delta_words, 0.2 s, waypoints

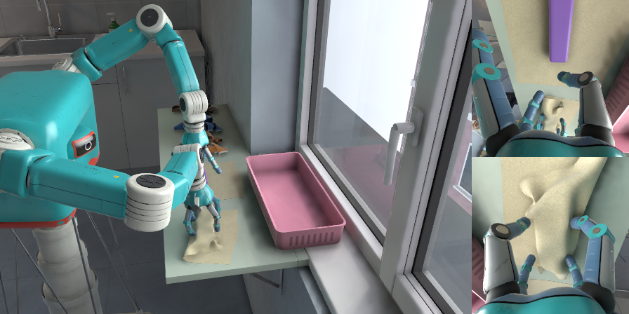R -94 736 993, 16 99 0, -74 12 67, 82, tips 0 -48 123, 47 0 123, 0 48 123, -48 0 124. L -133 670 1212, -1 100 0, 57 1 82, 35, tips 0 24 123, 96 0 109, 0 -24 123, -92 0 112. Base. Camera 768, 0 47 88, 100 1 0

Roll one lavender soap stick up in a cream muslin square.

R left 2 down 4 ccw 1 tipright 1 close 1t500500500i500500500m500500500r500500500 L right 0 open 1t500500501i500500501m500500500r496500496 B500500500
